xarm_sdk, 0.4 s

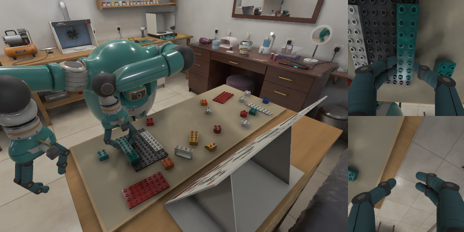R 456 -407 954, 1 -4 -100, 48 -87 4, 37, tips 0 -28 146, 12 27 147, -12 26 147. L 378 -185 887, 1 5 -100, -4 -100 -5, 25, tips 0 20 145, 12 -22 146, -12 -22 146. Base. Camera 886 -332 1334, -66 50 -56, 62 79 -2
right.set_servo_cartesian([456.5, -406.8, 953.7, 177.7, 0.8, 28.9])
right.set_gripper_position(252)
right.move_thumb(0.0, -27.9, 145.6)
right.move_index(11.5, 26.8, 146.9)
right.move_middle(-11.5, 26.4, 146.7)
left.set_servo_cartesian([377.9, -184.9, 887.3, -177.0, -0.7, -2.3])
left.set_gripper_position(168)
left.move_thumb(0.0, 19.6, 144.8)
left.move_index(11.5, -22.5, 146.1)
left.move_middle(-11.5, -22.4, 146.0)
base.move(0.0, 0.0, 0.0)

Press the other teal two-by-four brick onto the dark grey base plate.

right.set_servo_cartesian([458.0, -404.4, 953.4, 177.7, 0.8, 28.9])
right.set_gripper_position(255)
right.move_thumb(0.0, -28.4, 145.8)
right.move_index(11.5, 26.6, 146.9)
right.move_middle(-11.5, 26.8, 146.8)
left.set_servo_cartesian([377.5, -184.6, 881.3, -176.8, -0.4, -2.4])
left.set_gripper_position(69)
left.move_thumb(0.0, 5.3, 139.0)
left.move_index(11.5, -11.2, 142.9)
left.move_middle(-11.5, -11.2, 142.8)
base.move(-0.1, 0.1, 0.0)
